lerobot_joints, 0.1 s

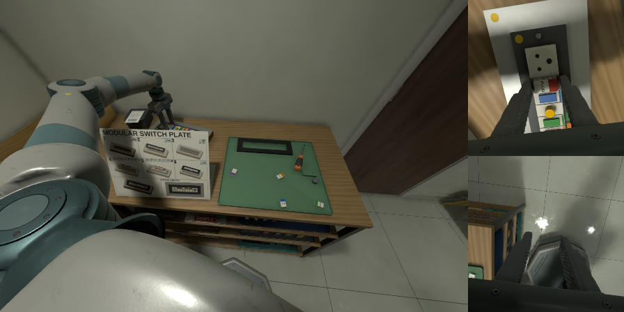R joints 107 89 -101 125 -86 95 -75, 405 -496 241, 0 0 -100, -94 -35 0, 44. L joints 80 64 -97 54 -84 75 87, 603 698 73, 0 0 -100, 99 13 0, 45. Torso joints 766. Base. Head 27 50. Camera 123 36 667, 57 29 -77, 45 -89 0
{"right_j1.pos": 107.5, "right_j2.pos": 89.0, "right_j3.pos": -100.7, "right_j4.pos": 124.6, "right_j5.pos": -85.9, "right_j6.pos": 94.9, "right_j7.pos": -74.6, "right_grip.pos": 35, "left_j1.pos": 80.4, "left_j2.pos": 63.7, "left_j3.pos": -97.2, "left_j4.pos": 54.3, "left_j5.pos": -84.3, "left_j6.pos": 74.5, "left_j7.pos": 87.5, "left_grip.pos": 35, "t1.pos": 765.9, "forward.pos": 0.0, "left.pos": 0.0, "turn_left.pos": 0.0, "pan.pos": 27.0, "tilt.pos": 49.9}

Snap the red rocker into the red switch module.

{"right_j1.pos": 107.5, "right_j2.pos": 89.0, "right_j3.pos": -100.8, "right_j4.pos": 124.6, "right_j5.pos": -85.9, "right_j6.pos": 94.9, "right_j7.pos": -74.6, "right_grip.pos": 35, "left_j1.pos": 80.4, "left_j2.pos": 63.6, "left_j3.pos": -97.2, "left_j4.pos": 54.2, "left_j5.pos": -84.3, "left_j6.pos": 74.6, "left_j7.pos": 87.4, "left_grip.pos": 39, "t1.pos": 766.0, "forward.pos": -0.1, "left.pos": 0.0, "turn_left.pos": 0.0, "pan.pos": 27.0, "tilt.pos": 49.9}
